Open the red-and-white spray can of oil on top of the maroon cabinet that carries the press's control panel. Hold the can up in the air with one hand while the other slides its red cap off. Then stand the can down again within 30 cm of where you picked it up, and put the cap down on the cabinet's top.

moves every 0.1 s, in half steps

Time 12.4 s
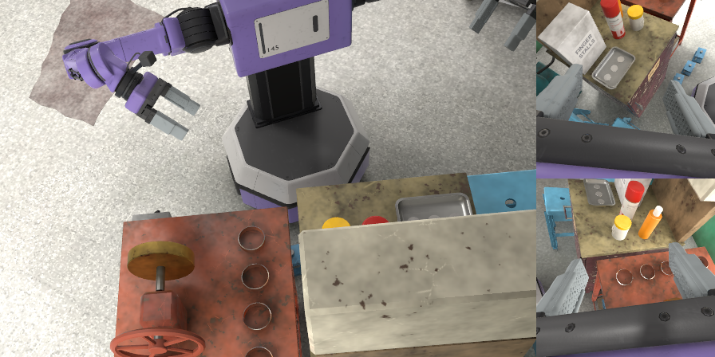C558 R430777460579552467489459409094e353802533 L588769496445562444451531582094e606790589

R500500500500500500496
R516498501504504500500 L483510487498496504500
R542496503508510503500 L457526464493488511500
R572494508514516505500 L428544440491480517500
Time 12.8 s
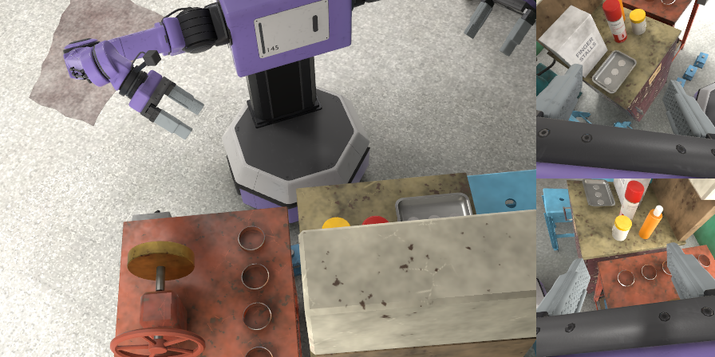C558 R433777460577554466487462409090e354801532 L584771492445559441447531579094e606791589

R592494509517522507500 L413554427488476523500
R600492510520524506500 L406560422488474525500
R602492510522526506500 L404562420486472525500
R602492510522526506500 L404562420486472525500
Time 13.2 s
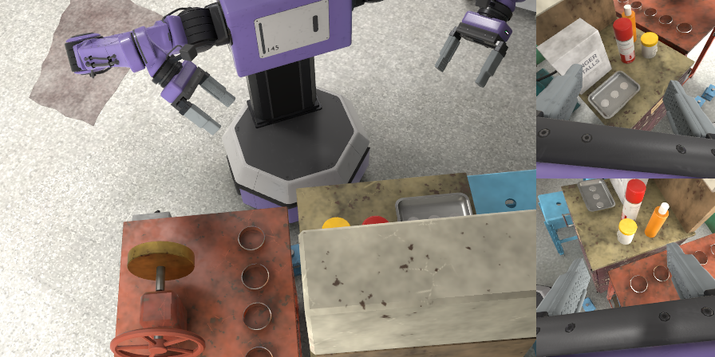C558 R450775462570561463475472407090e359792528 L569781479448548429432528568094e608797590

R602492510521524508500 L406564420486472525500
R601492512520524506500 L408566421486472525500
R601490512520524506500 L408570421484472525500
R599492512520526506500 L410572421484472525500
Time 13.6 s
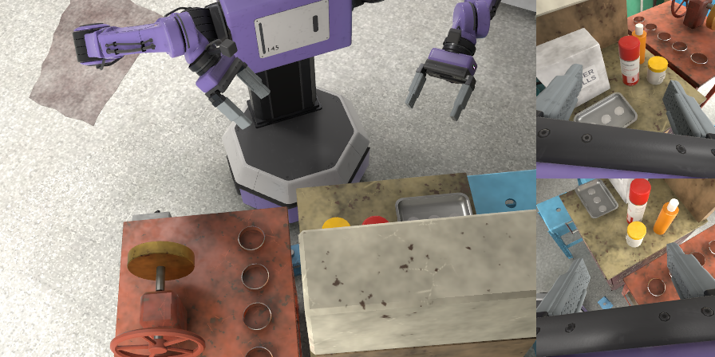C558 R467774463562568461463482409090e368779523 L554792466456536418418522554094e608799586

R599492512520524506500 L412572423484472527500
R599492512520524506500 L415574427486474525500e485508431
R595492512518522505500 L419574431486476523500
R593492511518522505500 L425578434486478523500
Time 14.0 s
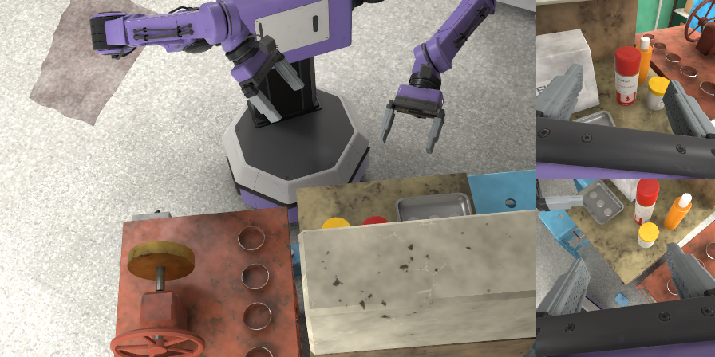C558 R483773465554575462451491413090e383768519 L540805453465524410409514539094e605799575

R593492511520524506500 L431582432484476523500
R595492512520524506500 L437588435484474525500
R593492511518522505500 L451594440484474525500
R577494510514518505500 L466584453486476523500
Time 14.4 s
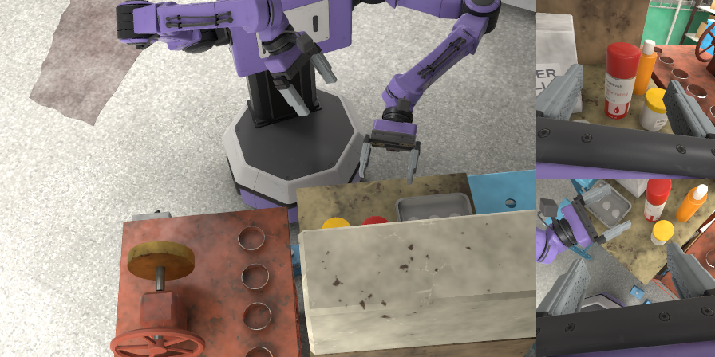C558 R497772467547581464441498419090e400760518 L531818444474514405404505527094e600813560

R550496508510512503500 L480558472
hold
hold
hold
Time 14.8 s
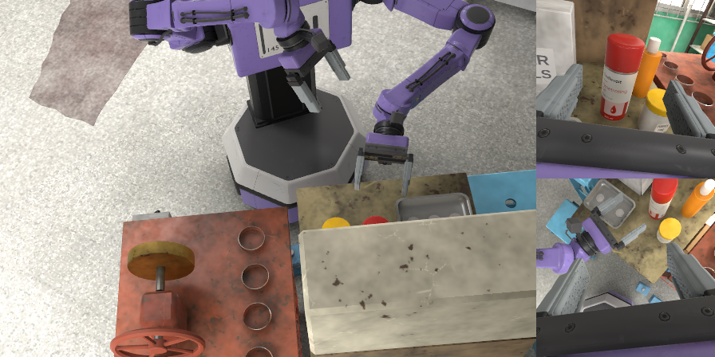C558 R503771468544583465437500422090e408757517 L528825440479509403402500521094e597821555

hold
L496520472
L490536445
L484550421
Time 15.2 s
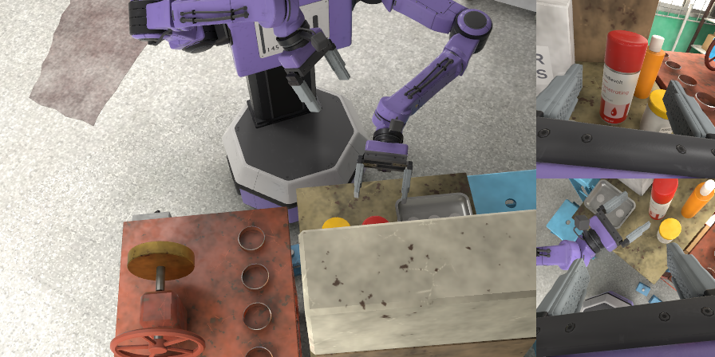C558 R503771468544583465437500422090e407757517 L528828435479509403402500521094e595823553

L483550412
L485546415
L484538421
L486530429
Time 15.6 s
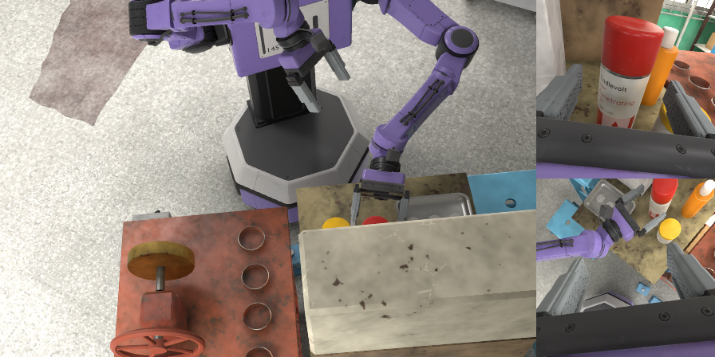C558 R503771468544583465437500422090e407757517 L525836421479509403402500521094e586828544

L485522435
L488514443
L490510453
L494506469
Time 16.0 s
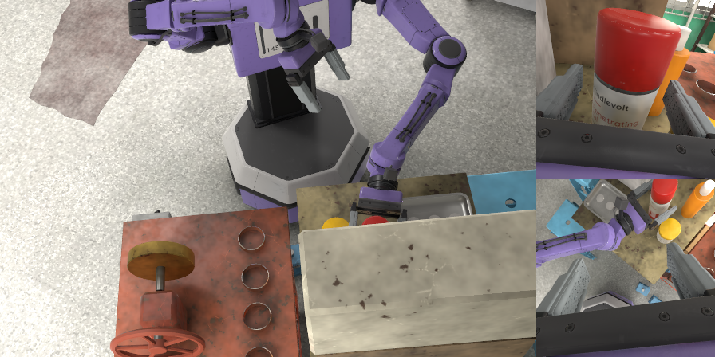C558 R503771468544583465437500422090e407757517 L523838412479509403402500521094e578829538

hold
L500500496
hold
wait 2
L500500500500500500460
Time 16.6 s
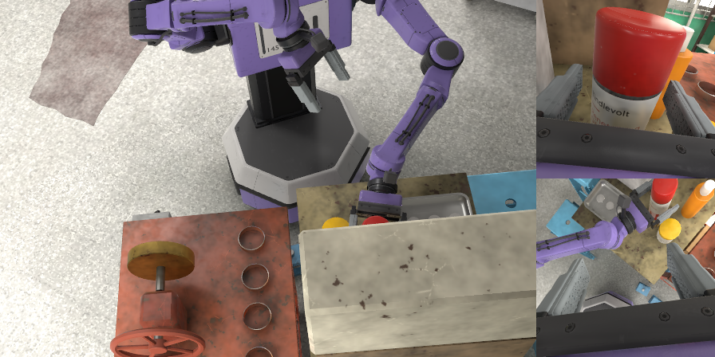C558 R503771468544583465437500422090e407757517 L523839410479509403402500521094e576829537

L500500500500500500460
L500500500500500500460
L500500500500500500490
L500484502500500500490
L500454502500500500490
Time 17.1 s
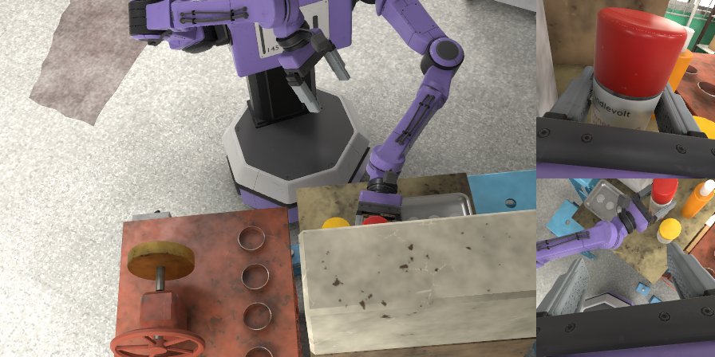C558 R503771468544583465437500422090e407758517 L523839410479509403402500521068e576829537

L499414508
L499382518
R504504498 L497372538500502500500
R517514487 L493380564500504500500
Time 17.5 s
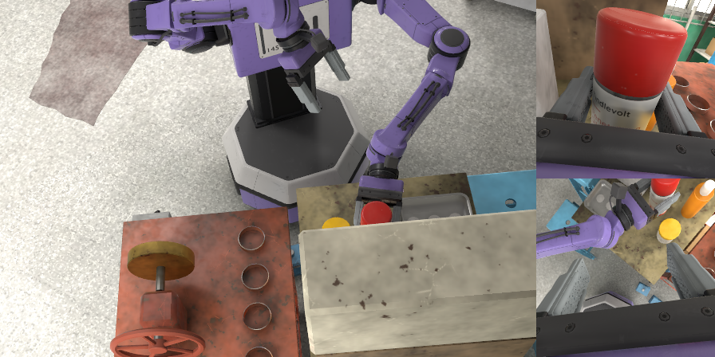C558 R503771468544583465437500422090e407758517 L522823413479509403402500521068e579818537

R528524478 L491402590500504500500
R534530473 L489430613500504500500
R536530473 L488454621500504500500
R534528475 L488472623498506500500e555494561
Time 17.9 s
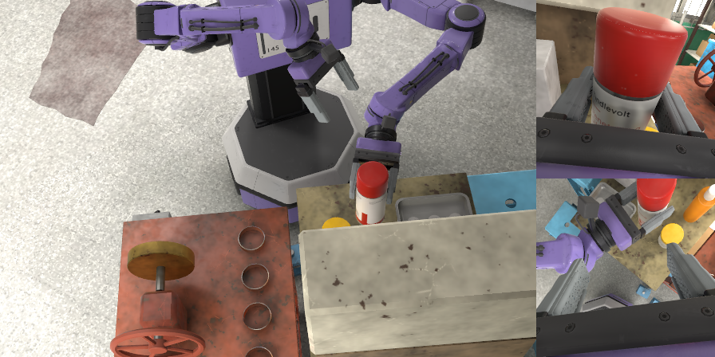C558 R507775464544583465437500422090e412759515 L521810427477509403403500523068e589808546

R530526476 L489486613
R528524476 L490492602498504500500
R522518482 L492494576
R513510489 L494496546500502500500
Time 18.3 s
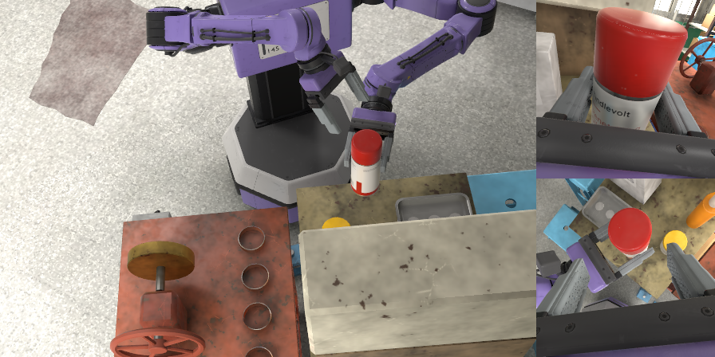C558 R513780459544583465437500422090e417761513 L519807447475509404403500525068e597808555

hold
hold
hold
R500500502
R502504500
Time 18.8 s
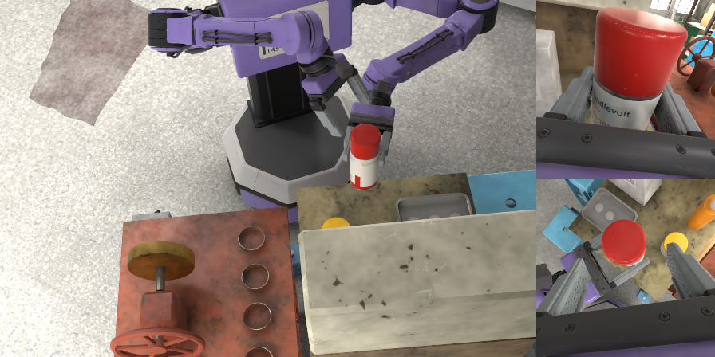C558 R514781459544583465437500422090e418762512 L519807449474509404403500526068e598808556

R515526491
R528552478
R538570471
R538572471
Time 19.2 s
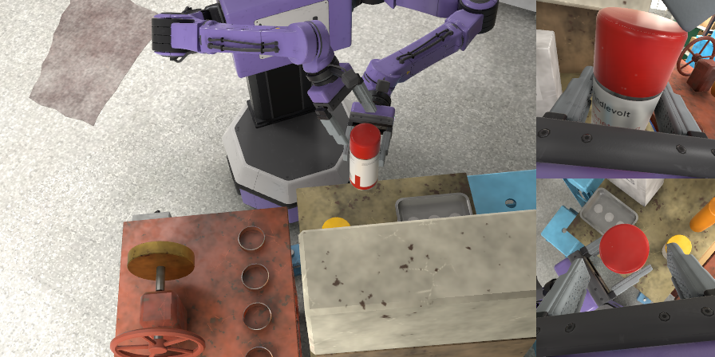C558 R517787456544583465437500422090e420764510 L519807449475509404403500526068e598808556

R532562474
R526548480
R515530487
hold
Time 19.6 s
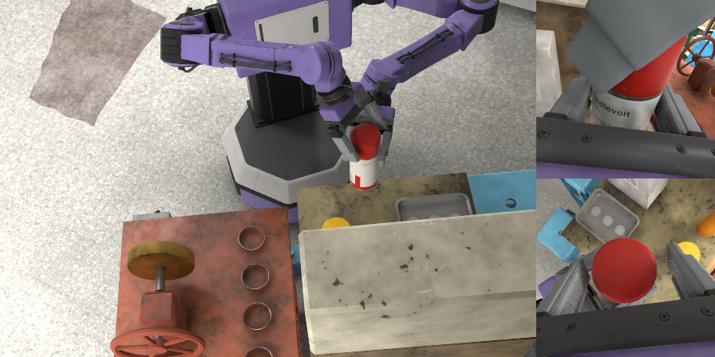C558 R522796453544583465437500422090e424768507 L519807449475509404403500526068e598808556

hold
R500500502
hold
hold
R500500500500500500460
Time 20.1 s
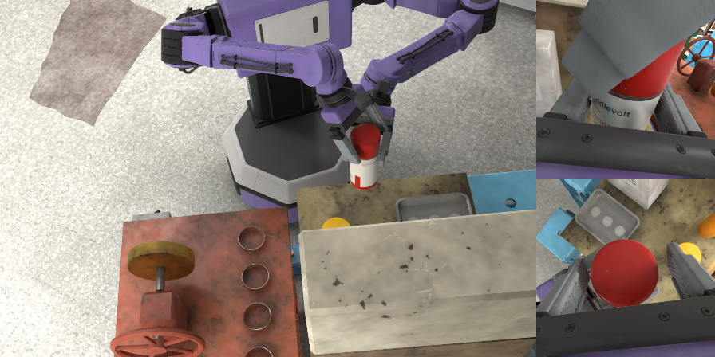C558 R523797452544583465437500422090e424768506 L519807449474509404403500526068e598808556

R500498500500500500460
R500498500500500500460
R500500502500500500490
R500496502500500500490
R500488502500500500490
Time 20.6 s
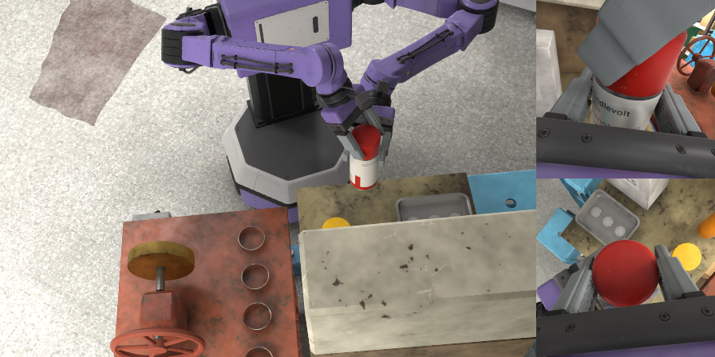C558 R523797452544583465437500422065e424768506 L519807449474509404403500526068e598808556

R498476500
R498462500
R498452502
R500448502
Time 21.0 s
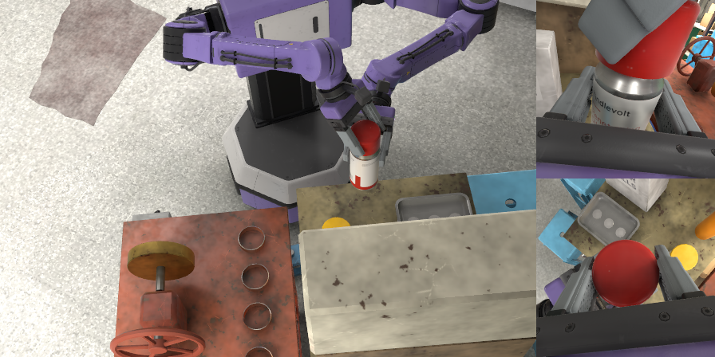C558 R522792452544583465437500422065e425767508 L519807449475509404403500526068e598808556

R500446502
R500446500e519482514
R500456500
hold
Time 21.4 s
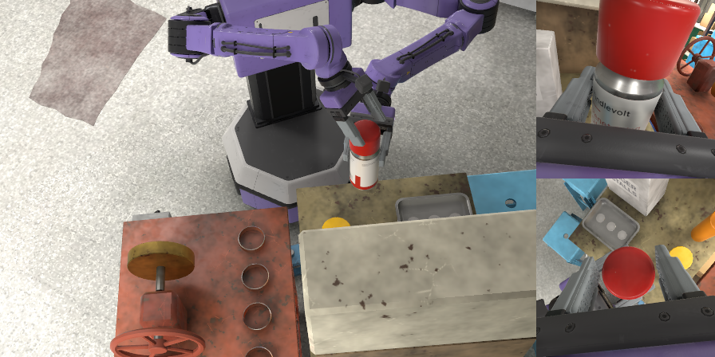C558 R523783452544583465437501422065e428764510 L519807449475509404403500526068e598808556

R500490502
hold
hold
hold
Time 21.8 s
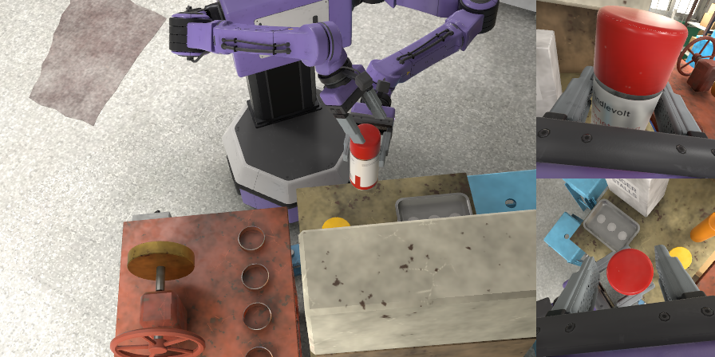C558 R523782452544583465437500422057e429764510 L519807449474509404403500526068e598808556

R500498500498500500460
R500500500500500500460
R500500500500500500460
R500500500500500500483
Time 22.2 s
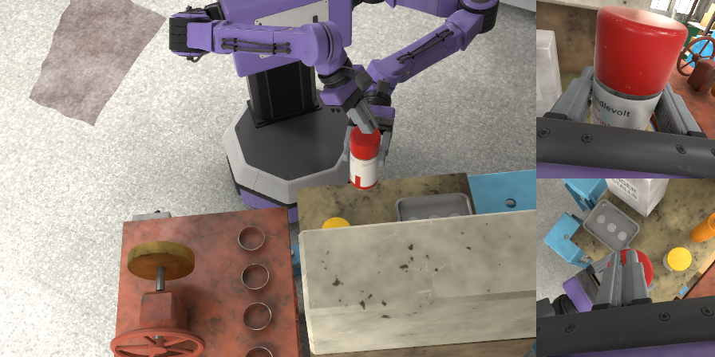C558 R523782452544583465437500422005e429764510 L519807449474509404403500526068e598808556

R500498502500500500540
R500498502500500500540
R500498502500500500540
R500500500500500500540
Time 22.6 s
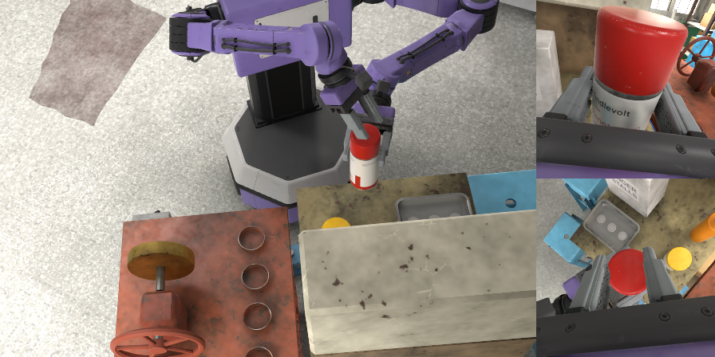C558 R523782452544583465437500422040e429764510 L519807449474509404403500526068e598808556

R500500500500500500540
R498500500500500500521
hold
hold
